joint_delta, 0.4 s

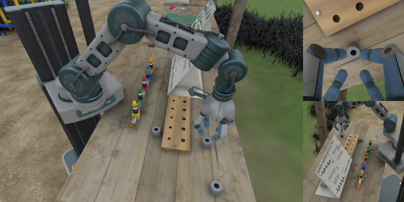R joints -4 -36 39 80 1 62 -23, 579 308 95, 0 -1 -100, 46 89 0, 44, tips 0 -31 158, 30 0 157, 0 32 157, -31 0 158. Torso joints 586. Base. Camera 776 -108 588, -61 46 -65, 61 79 -2

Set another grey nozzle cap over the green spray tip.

R505495532520498447503499t500500500i502500500m500500500r500500500 B500500500
